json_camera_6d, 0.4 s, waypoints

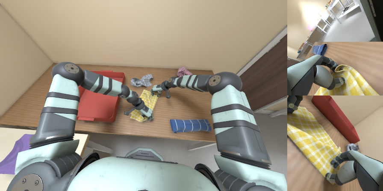R 95 -5 765, 0 56 83, -93 -31 21, 25, tips 13 20 104, 20 58 105, 5 57 105, -8 34 56. L 19 151 656, 0 56 83, -91 -34 23, 25, tips 13 -20 104, 20 -58 105, 5 -58 105, -8 -34 56. Base. Head 5 55. Camera 638, 0 -57 -82
{"right": {"position": [0.095, -0.005, 0.765], "rotation": [-0.374, 0.764, -0.525, -0.927, -0.311, 0.209], "gripper": 0.025, "thumb": [0.013, 0.020, 0.104], "index": [0.020, 0.058, 0.105], "middle": [0.005, 0.057, 0.105], "ring": [-0.008, 0.034, 0.056]}, "left": {"position": [0.019, 0.151, 0.656], "rotation": [-0.412, 0.753, -0.513, -0.911, -0.341, 0.231], "gripper": 0.025, "thumb": [0.013, -0.020, 0.104], "index": [0.020, -0.058, 0.105], "middle": [0.005, -0.058, 0.105], "ring": [-0.008, -0.034, 0.056]}, "base": [0.000, 0.000, 0.000], "head": [0.088, 0.961]}

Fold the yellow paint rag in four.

{"right": {"position": [0.098, -0.002, 0.767], "rotation": [-0.375, 0.762, -0.528, -0.927, -0.309, 0.212], "gripper": 0.002, "thumb": [0.013, 0.027, 0.104], "index": [0.020, 0.050, 0.105], "middle": [0.005, 0.050, 0.105], "ring": [-0.008, 0.034, 0.055]}, "left": {"position": [0.021, 0.153, 0.657], "rotation": [-0.412, 0.751, -0.516, -0.911, -0.340, 0.232], "gripper": 0.004, "thumb": [0.013, -0.021, 0.105], "index": [0.020, -0.049, 0.105], "middle": [0.005, -0.050, 0.105], "ring": [-0.008, -0.034, 0.056]}, "base": [0.000, 0.000, 0.000], "head": [0.087, 0.961]}
